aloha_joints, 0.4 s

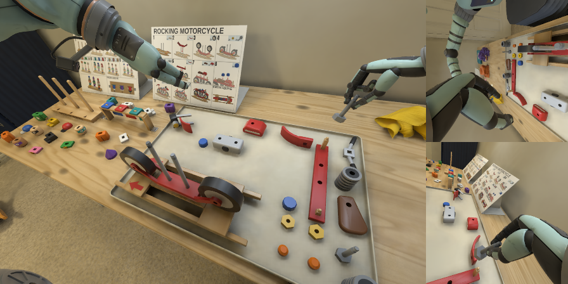R joints 125 58 -107 75 -40 51 146, 647 -79 188, -22 31 -92, 70 71 7, 0, tips 12 31 104, 13 48 105, 6 38 53. L joints 21 124 14 110 -40 65 60, 488 254 294, 62 -12 -78, 31 95 9, 23, tips 13 -14 104, 13 -63 106, 5 -36 63. Torso joints 115. Base. Head 25 31. Camera 237 39 453, 58 36 -73, 40 -91 -13
[0.364, 2.157, 0.252, 1.912, -0.706, 1.131, 1.051, 0.29, 0.013, -0.014, 0.104, 0.013, -0.063, 0.106, 0.005, -0.036, 0.063, 2.188, 1.005, -1.870, 1.303, -0.700, 0.897, 2.543, 0.00, 0.012, 0.031, 0.104, 0.013, 0.048, 0.105, 0.006, 0.038, 0.053, 0.115, 0.000, 0.000, 0.000, 0.436, 0.539]

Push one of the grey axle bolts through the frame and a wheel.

[0.300, 2.096, 0.384, 2.070, -0.672, 0.916, 0.786, 0.28, 0.013, -0.014, 0.104, 0.013, -0.064, 0.106, 0.005, -0.037, 0.063, 2.112, 1.187, -1.731, 1.560, -0.422, 0.801, 2.738, 0.00, 0.013, 0.039, 0.102, 0.014, 0.042, 0.103, 0.006, 0.038, 0.052, 0.115, 0.000, 0.000, 0.000, 0.436, 0.539]
